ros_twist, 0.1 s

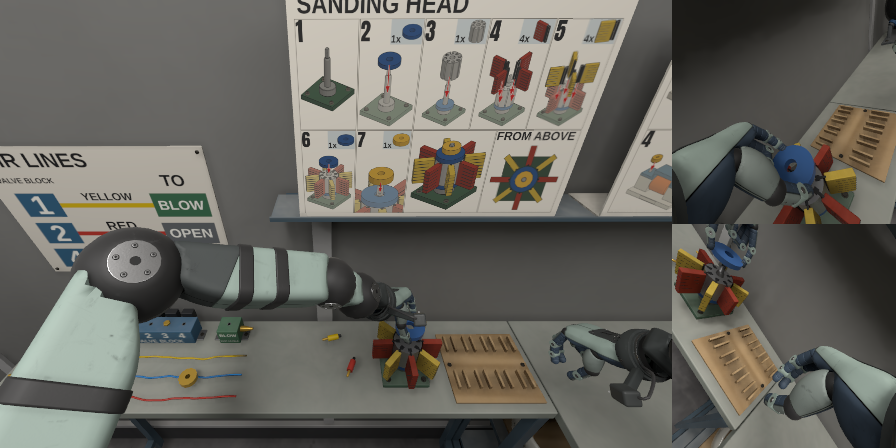R 416 -401 159, 0 1 -100, 98 17 0, 15, tips 13 25 105, 19 53 105, 6 53 105, -8 34 56. L 507 -152 149, -16 -39 -91, -92 39 -1, 34, tips 13 -7 105, 12 -70 105, 5 -37 53, -8 -36 46. Base. Head 0 35. Camera 142 -3 653, 82 0 -57, 0 -100 0

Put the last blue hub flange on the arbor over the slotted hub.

right_twist: {linear: {x: 0.000, y: 0.000, z: 0.000}, angular: {x: 0.00, y: 0.00, z: 0.00}}
right_gripper: {position: 0.016}
right_thumb: {thumb_x: 0.000, thumb_y: 0.000, thumb_z: 0.000}
right_index: {index_x: 0.000, index_y: 0.000, index_z: 0.000}
right_middle: {middle_x: 0.000, middle_y: 0.000, middle_z: 0.000}
right_ring: {ring_x: 0.000, ring_y: 0.000, ring_z: 0.000}
left_twist: {linear: {x: 0.000, y: 0.000, z: 0.000}, angular: {x: 0.00, y: 0.00, z: 0.00}}
left_gripper: {position: 0.019}
left_thumb: {thumb_x: 0.000, thumb_y: 0.000, thumb_z: 0.000}
left_index: {index_x: 0.000, index_y: 0.000, index_z: 0.000}
left_middle: {middle_x: 0.000, middle_y: 0.000, middle_z: 0.000}
left_ring: {ring_x: 0.000, ring_y: 0.000, ring_z: 0.000}
cmd_vel: {linear: {x: 0.000, y: 0.000}, angular: {z: 0.00}}
head: {pan: 0.00, tilt: 0.00}
